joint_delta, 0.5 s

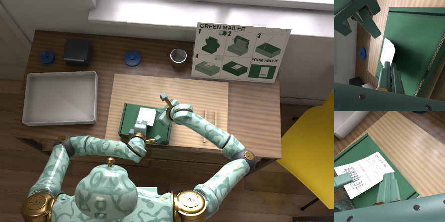R joints 61 49 -63 113 84 -70 24, 515 -138 136, 36 47 -81, 80 -60 0, 0. L joints 63 5 -85 111 51 -124 34, 454 -71 138, 73 -12 -68, -67 12 -74, 0. Torso joints 293. Base. Camera 48 -162 1516, 32 -1 -95, -1 -100 0

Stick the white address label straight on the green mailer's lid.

R482411472458414503544500 L486508459494462528518499 B500500500
